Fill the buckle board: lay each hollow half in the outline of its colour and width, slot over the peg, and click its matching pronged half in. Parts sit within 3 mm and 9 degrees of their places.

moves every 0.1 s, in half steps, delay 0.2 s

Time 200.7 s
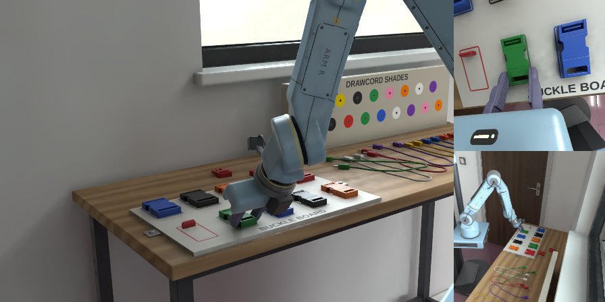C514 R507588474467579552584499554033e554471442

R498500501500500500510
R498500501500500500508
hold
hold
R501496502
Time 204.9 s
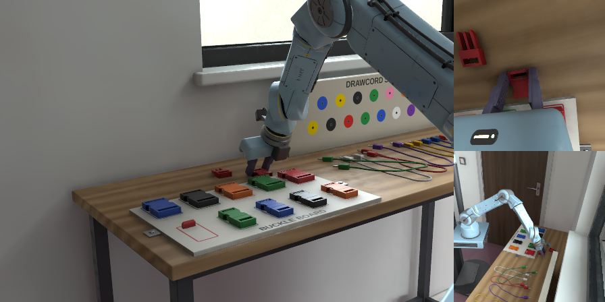C514 R518590556475587543585499552033e546496470

hold
R500480500
R499462496
R487452470
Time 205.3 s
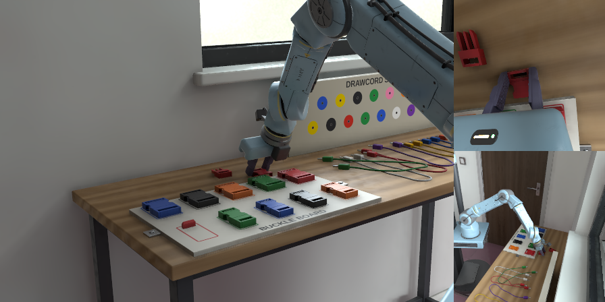C514 R518588556475587543585499552033e546495470

R475456441
R466468418500500500500
R463482409e492458438
R461490403e492462436
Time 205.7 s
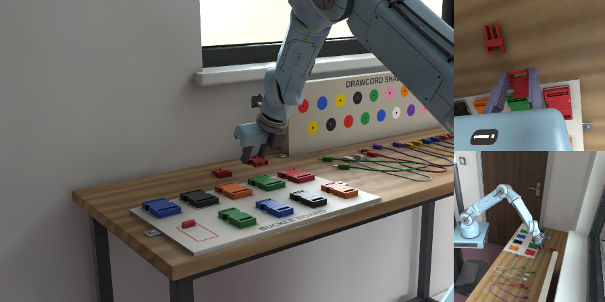C514 R513579545474587543585499553033e544487459

R459492402e485468434
R459498402500498500500e481474433
R459500402e480478431
R459500402e479482429
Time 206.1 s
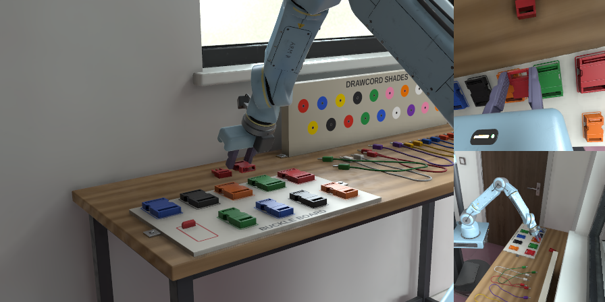C514 R504577524474586543585499553033e541480445

R459500402
R460502403
R460506403
R459508402498498499500
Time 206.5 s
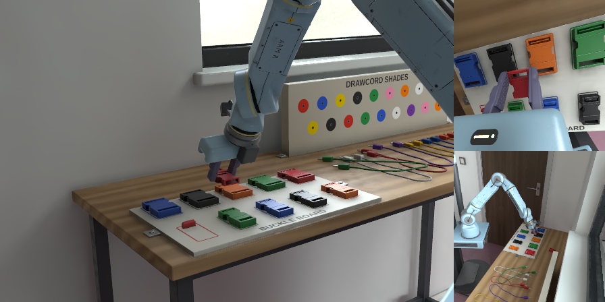C514 R495577503474586543585499553033e537476429

R460510405
R464516411e469516415
R466520418e471518421
R475518443e478516446
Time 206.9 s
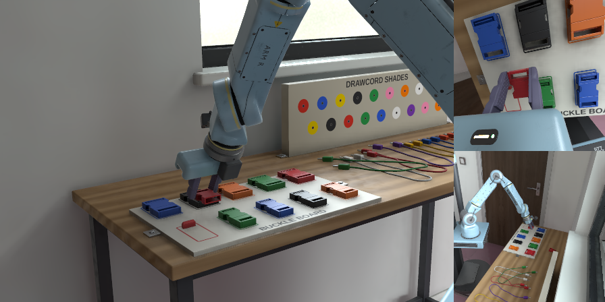C514 R487580482473587542584500554033e531478411

R486514467e484514467
R494508485e494508485
R499504496500498500500e497502497
hold
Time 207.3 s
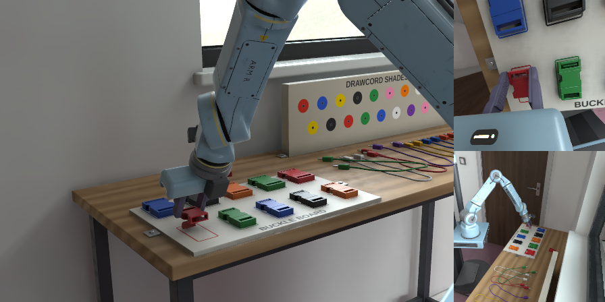C514 R483582473473587542584499554033e527481402

hold
R500504500501500502500
R500508500
R500512500
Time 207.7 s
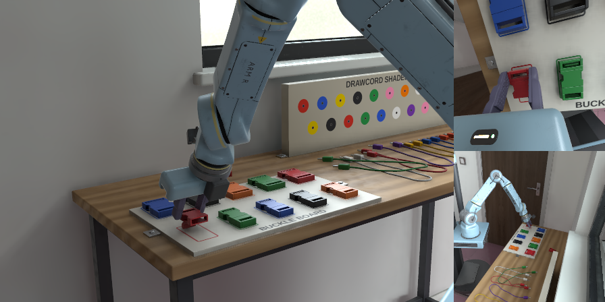C514 R483583473473586542584500555033e528480403

R499516498
R500516500
R500514500
hold
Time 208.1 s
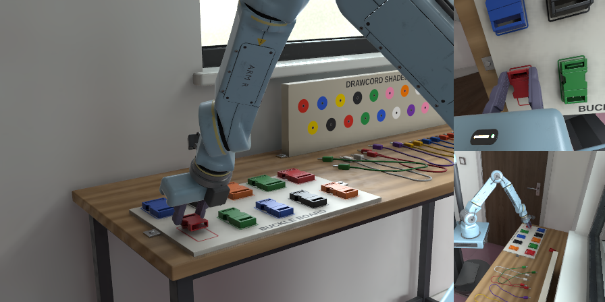C514 R483586473472586542584500555033e527480407

hold
R500500500
hold
R500500500502500499510
R500500500502500499508
